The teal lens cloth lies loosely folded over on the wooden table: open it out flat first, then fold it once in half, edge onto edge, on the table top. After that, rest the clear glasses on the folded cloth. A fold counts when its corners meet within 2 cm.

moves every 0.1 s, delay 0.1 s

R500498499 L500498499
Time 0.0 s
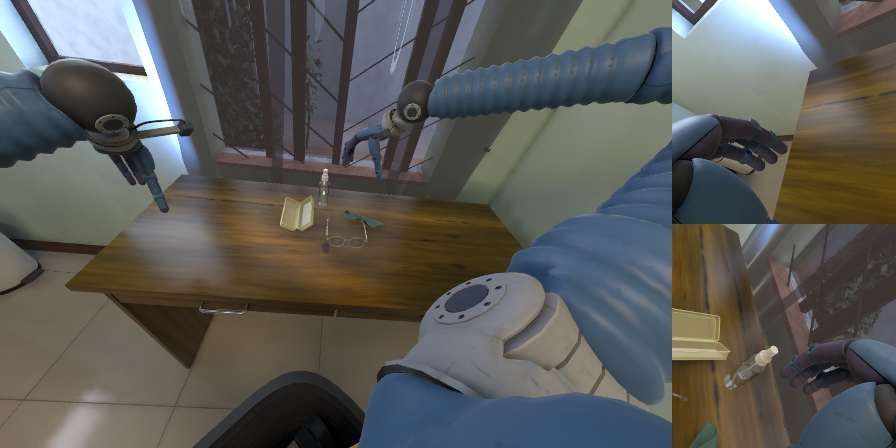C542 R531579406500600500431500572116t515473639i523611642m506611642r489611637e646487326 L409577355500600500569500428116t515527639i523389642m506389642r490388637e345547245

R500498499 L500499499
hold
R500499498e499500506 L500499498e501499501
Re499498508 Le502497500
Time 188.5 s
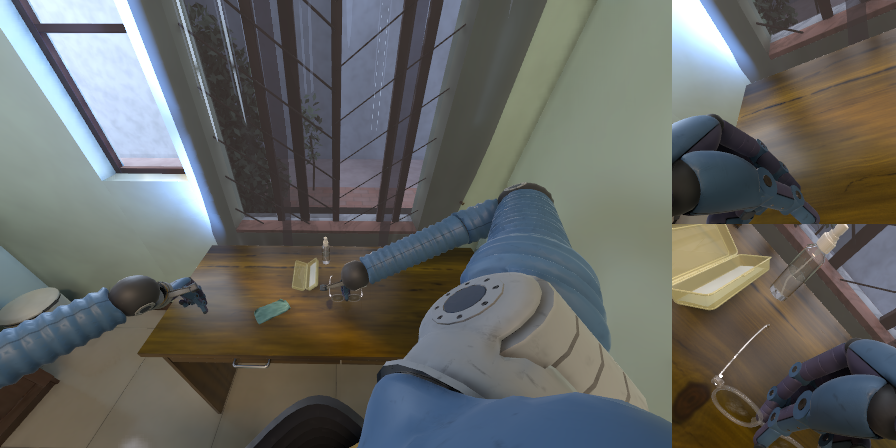C536 R513680384500600495499505600000t515534644i524549642m506549642r491532564e624571373 L398653355525597506539495408003t517471644i515440642m506466581r491468571e332581224

R500495499
R500487499r500501497
R500478498
R500472498t502513499m499493496r500501497
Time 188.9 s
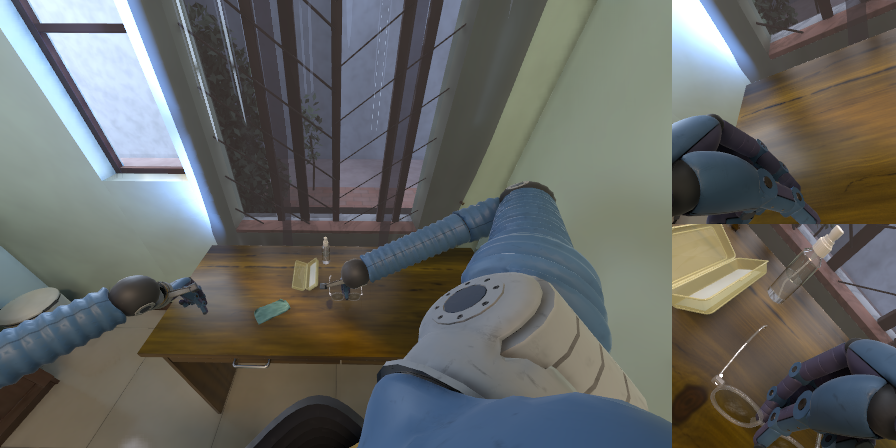C536 R513676384500600495499505600000t515534644i524549642m507549642r491534560e625570373 L398653355525597506539495408005t517473644i515440642m506466581r491468571e332581224

R499471499
R499474499r500502499
R500480499
hold
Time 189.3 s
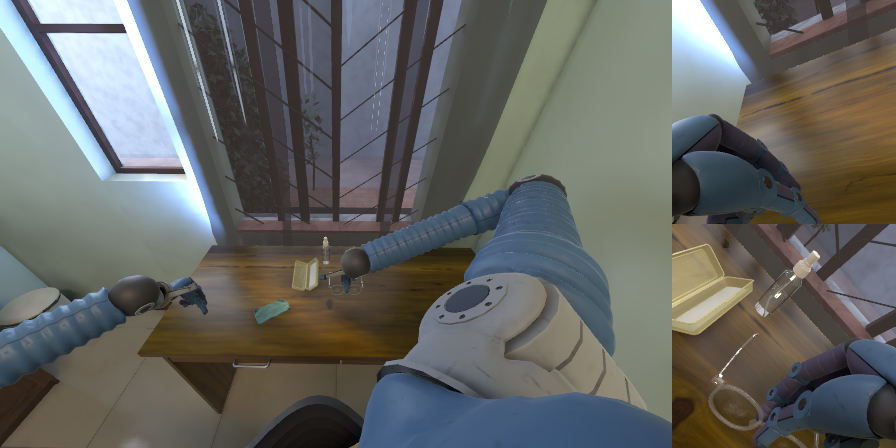C536 R513666384500600495499505600000t515534644i524549642m506549642r491535558e627565372 L398653355525597506539495408005t517473644i515440642m506466581r491468571e332581224

R500496499
hold
hold
R496490498500499500500
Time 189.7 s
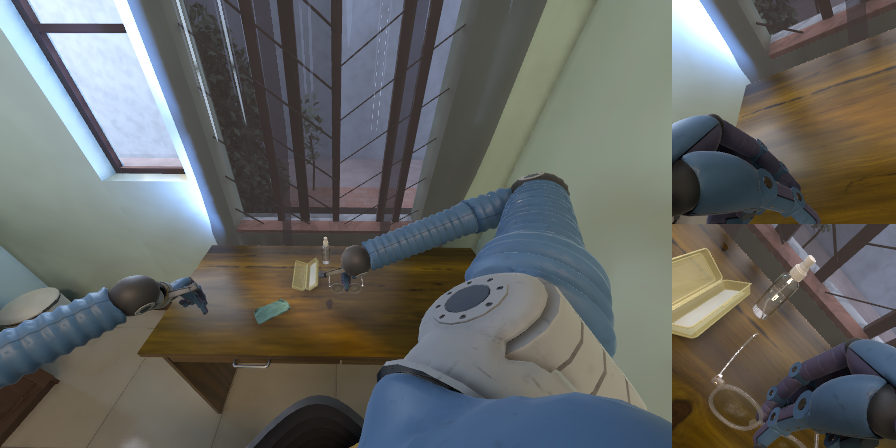C536 R512664384500600495499505600000t515534644i524549642m506549642r491536558e628564372 L398654355525597506539495408005t517473644i515440642m506466581r491468571e332581224

R492481497500498500500
R486472497500496500500
R480469495500494500500
R470474493500492500500
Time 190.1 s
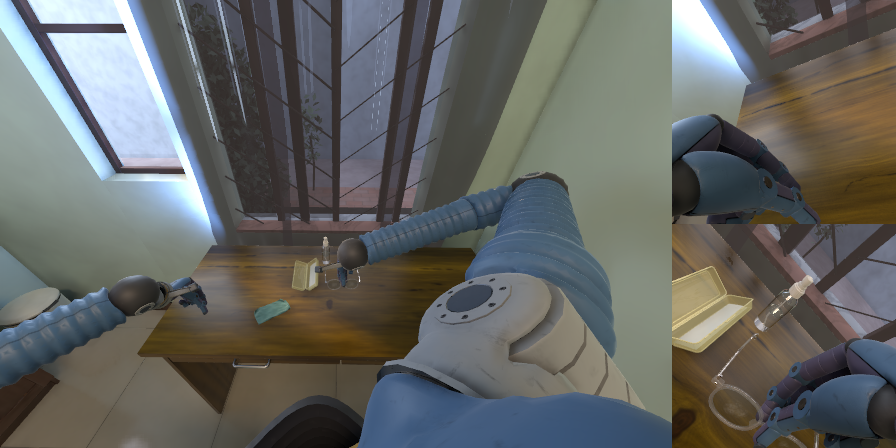C536 R508656383500600495494505600000t515534644i524549642m506549642r491536558e627563372 L398653355525597506539495408005t517473644i515440642m506466581r491468571e332581224

R462484492500490500500e475522516
R456492492500489500500e468529519
R454496491501489500500e464530520
R454498490500489501500
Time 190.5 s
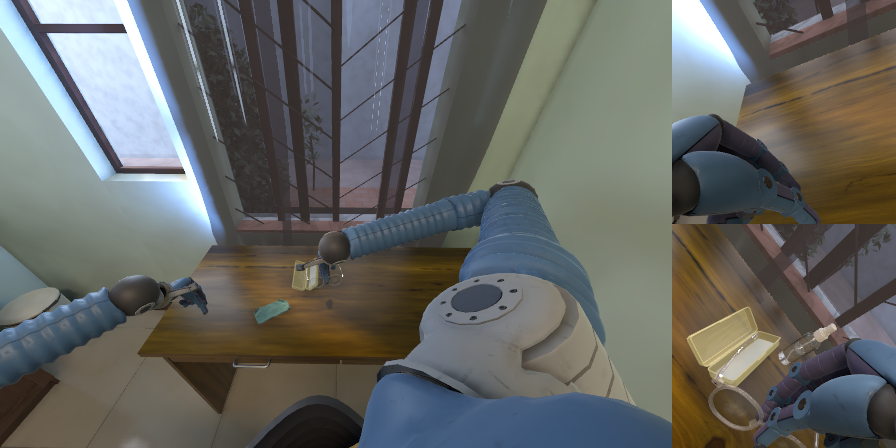C536 R492651380501600495480505598000t515534644i524549642m506549642r491536558e618571378 L398653355525597506539495408005t517473644i515440642m506466581r491468571e332581224

R454497490500489501500
R454498490500489500500
R454499490501489500500
R454500491501489501500
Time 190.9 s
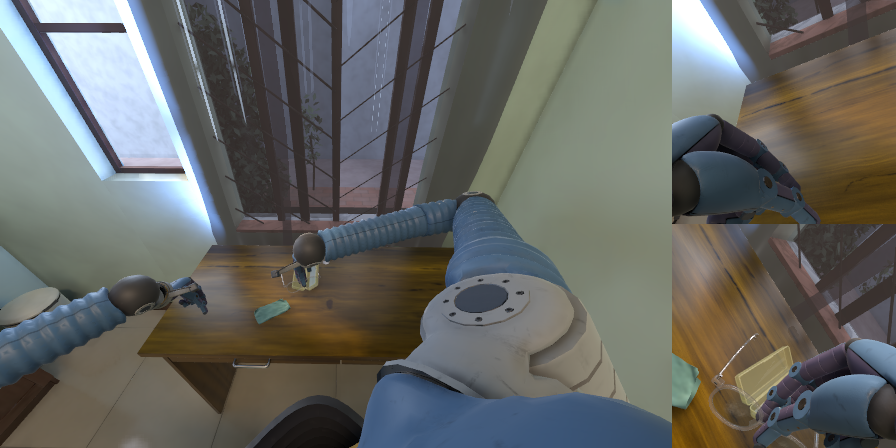C536 R472650377502600495464506593000t515534644i524549642m506549642r491536558e602584385 L398653355525597506539495408005t517473644i515440642m506466581r491468571e332580224

R456501491500490501500
R463507493500492501500
R471514494500494500500e472516504
R478520495500496500500e478514502
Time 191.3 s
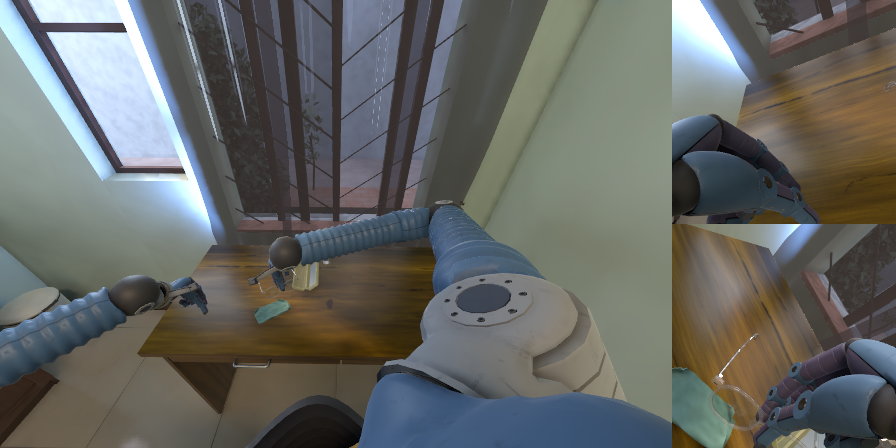C536 R455653374502600495452505587000t515534644i524549642m506549642r491536558e586594389 L398653355525597506539495408005t517473644i515440642m506466581r491468571e333581224

R482523496500497501500
R485526497501498501500
R486525497501498500500
R488519497500498500500
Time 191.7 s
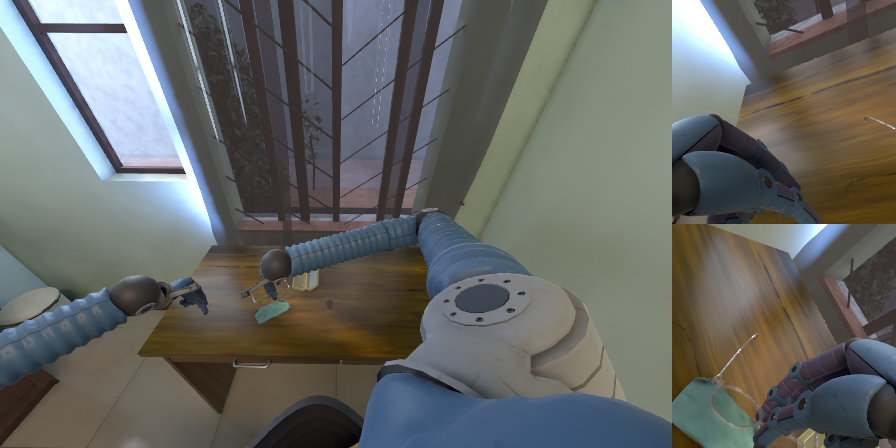C536 R447665373503600496448505585000t515534644i524549642m506549642r491536558e578600389 L399654355525597506539495408005t517473644i515440642m506466581r491468571e333581224

R491513498
R496507499
R499501498
hold
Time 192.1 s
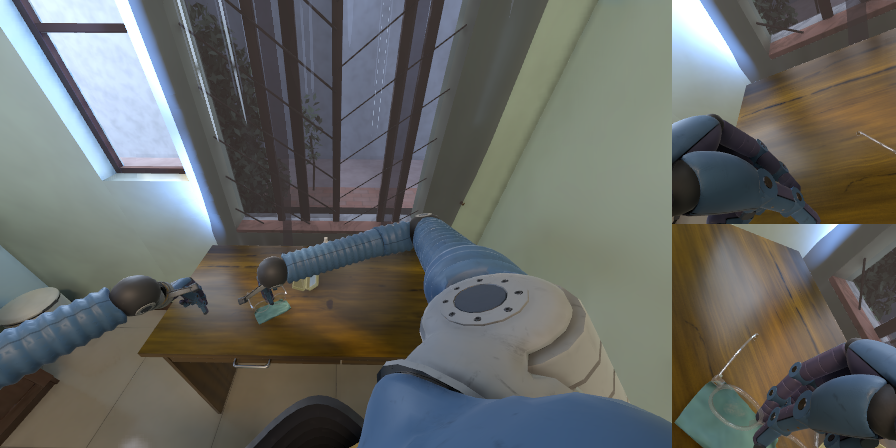C536 R444670373503600495447505585000t515534644i524549642m506549642r491536558e575605389 L399654355525597506539495408005t517473644i515440642m506466581r491468571e333581224

hold
R499505499501499500500
R499513499
R500515498e498505499
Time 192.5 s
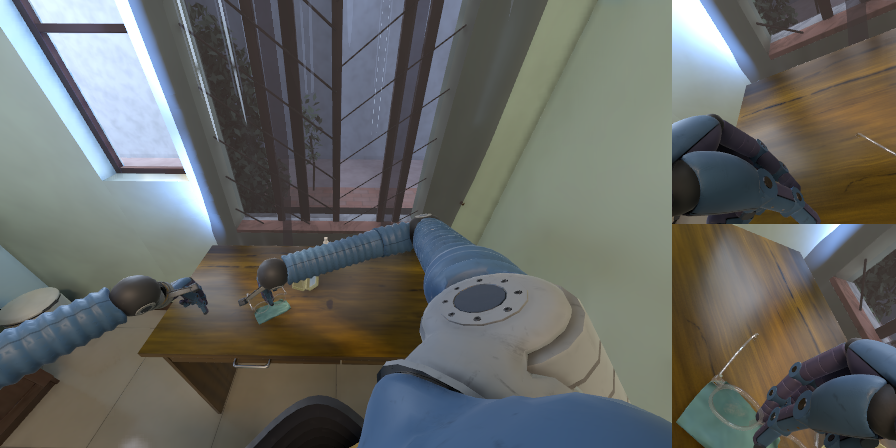C536 R444672373503600496446505584000t515534644i524549642m506549642r491536558e574605389 L399654355525597506539495408005t517473644i515440642m506466581r491468571e333581224

R500513499
R500510499
R500507499
hold
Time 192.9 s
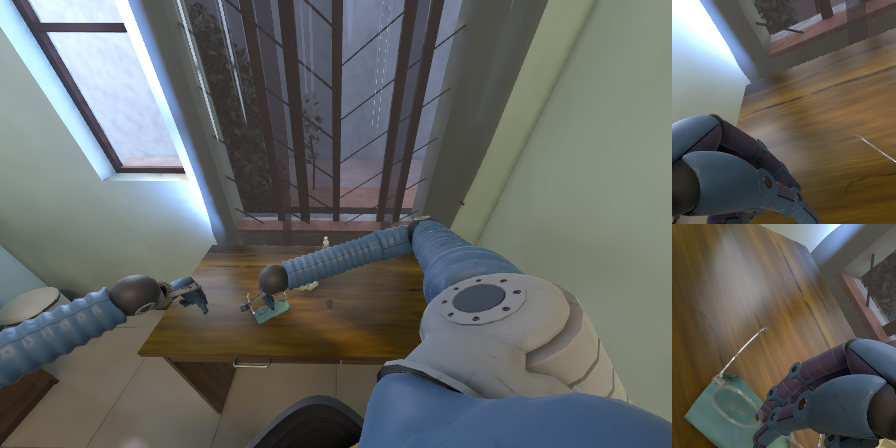C536 R444678373503600496446505584000t515534644i524549642m506549642r491536558e574607388 L399653355525597506539495408005t517473644i515440642m506466581r491468571e333581224

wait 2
Rt501507499i499496498m500497498
Rt500499500i500499500m500499500
Ri500501500m500501500
Ri500501500 Lt499504498
Rt500500501i500501500m500501500
Rt500499501i500502500m500501500
Rt500495501i500506500m500506500r500500501
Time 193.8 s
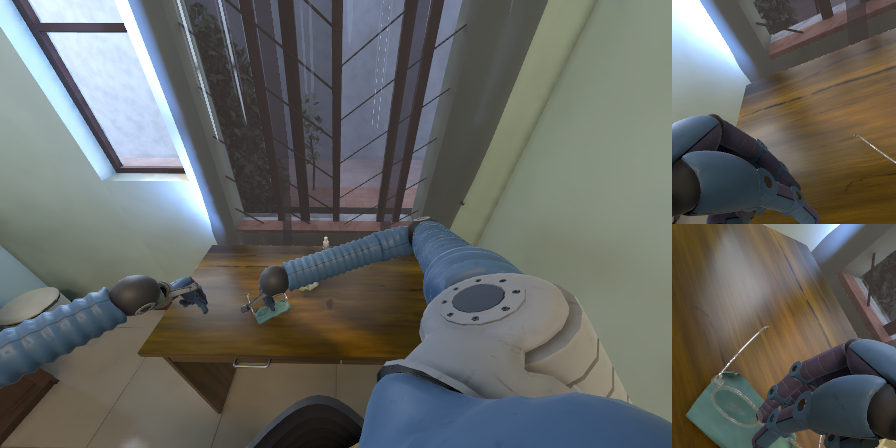C536 R444678373503600496446505584004t515532644i524551643m506550642r491536558e574607388 L399653355525597506539495408004t517471644i515440642m506466581r491468571e333581224

Rt500491500i500509500m500509500r500498505
Rt500493500r500496508
Rr500496508
Ri499501500r500498506
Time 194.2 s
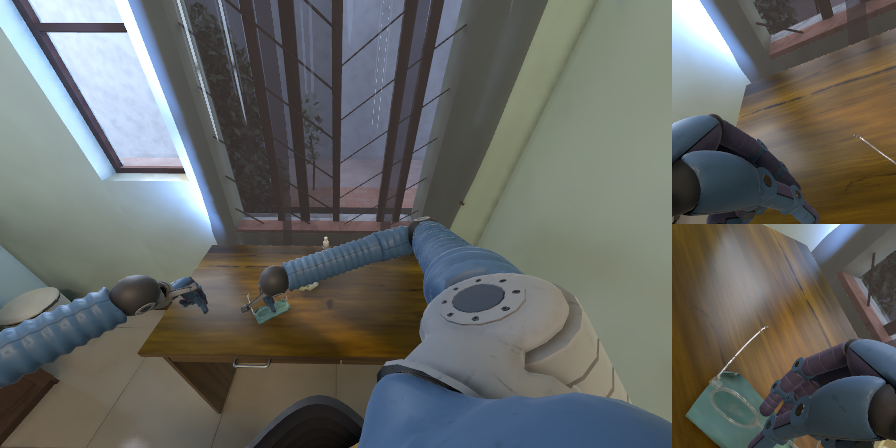C536 R444678373503600496446505584019t515524645i524559643m506559642r491534563e574607388 L399653355525597506539495408003t517471644i515440642m506466581r491468571e333581224

Rr500499504
Rr500500503
hold
hold
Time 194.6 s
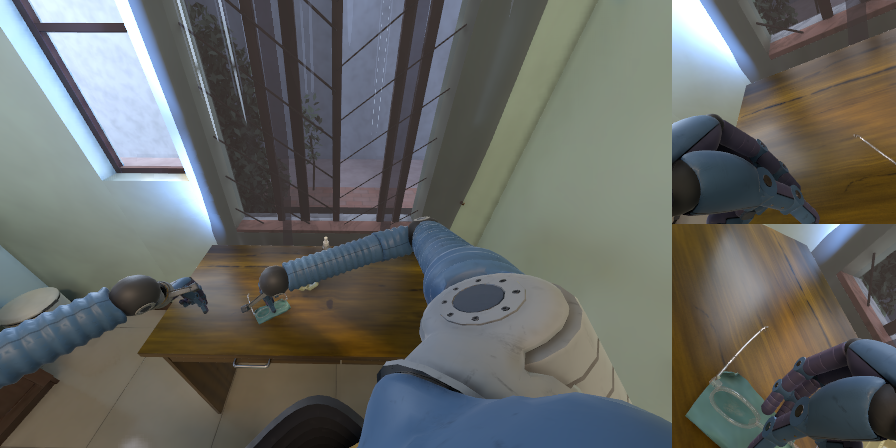C536 R444678373503600496446505584021t515523645i523560643m506560642r491531570e574607388 L399653355525597506539495408003t517471644i515440642m506466581r491468571e333581224

R500490498
R500482498 Lt499506499
R500476499
R501474499 Lt498506499
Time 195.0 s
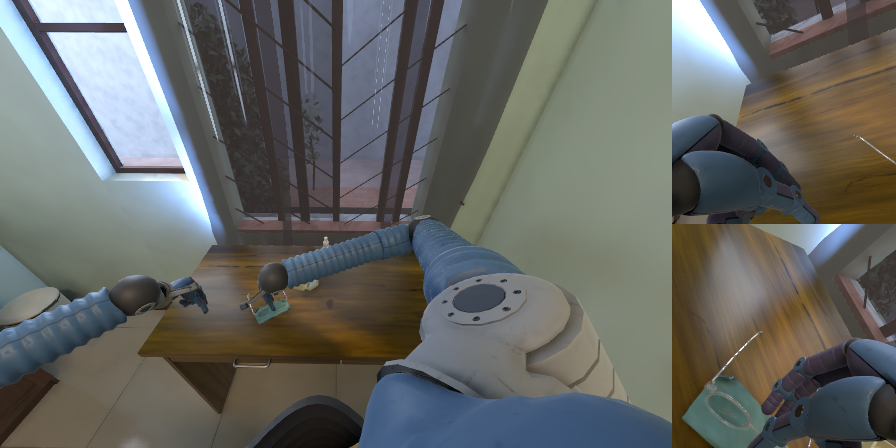C536 R444674372503600496446505584021t515523645i523560643m506560642r491532570e574606388 L399653355525597506539495408004t517471644i515440642m506466581r491468571e333581224

R504473497e503488505
R509474496
R518474494
R525473492
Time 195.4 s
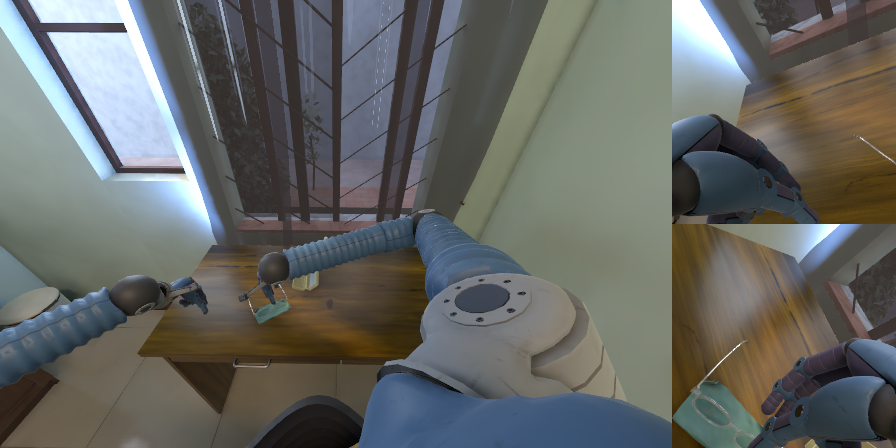C536 R447663372503600496446505584021t515523645i523560643m506560642r491532570e576601390 L399653355525597506539495408005t517473644i515440642m506466581r491468571e333581224

R527474491
R525476492
R519481493
R513487495
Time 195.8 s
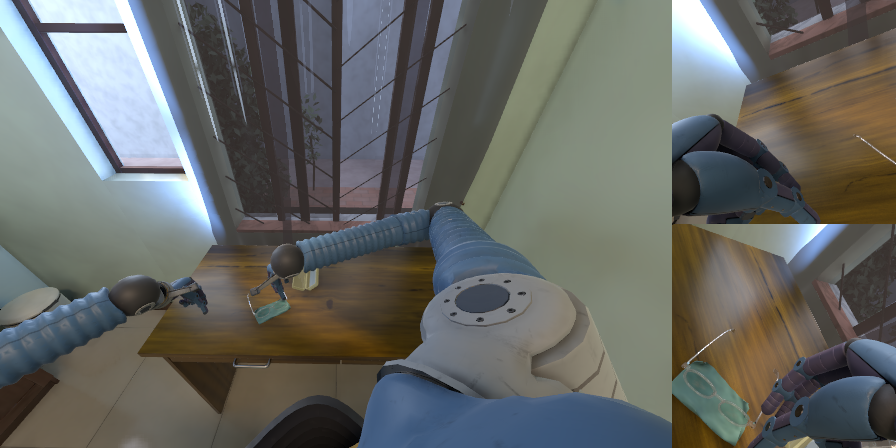C536 R457653369502600496446504584021t515523645i523560643m506560642r491532570e586594389 L398653355525597506539495408005t517473644i515440642m506466581r491468571e332581224

R506493497
hold
hold
hold
hold
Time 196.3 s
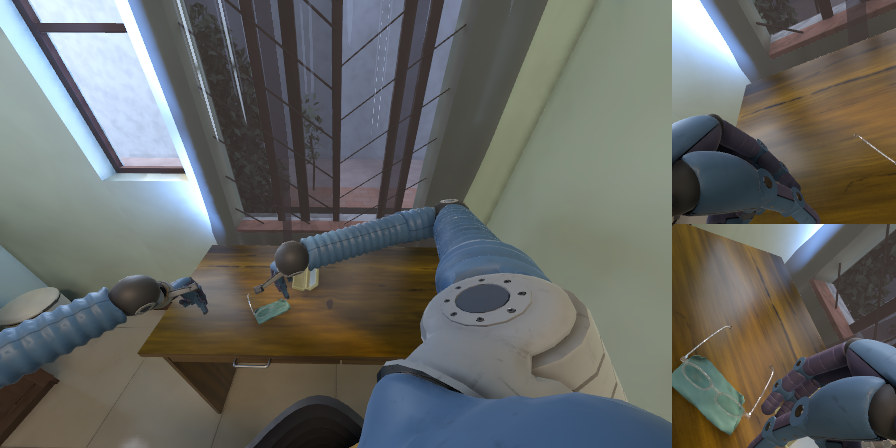C536 R460651368503600496446505584021t515523645i523560643m506560642r491532570e589592389 L398653355525597506539495408005t517473644i515440642m506466581r491468571e333581224

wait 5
R501498499
hold
hold
hold
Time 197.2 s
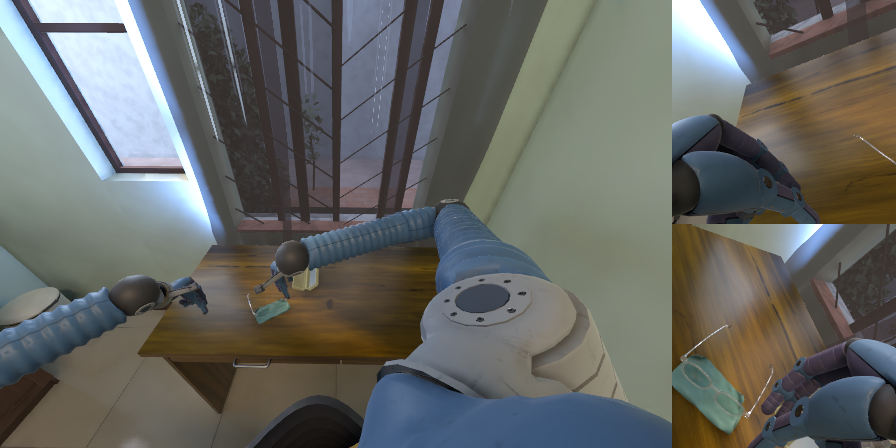C536 R460651368503600496446505584021t515523645i523560643m506560642r491532570e590592389 L398653355525597506539495408005t517473644i515440642m506466581r491468571e332581224

hold
hold
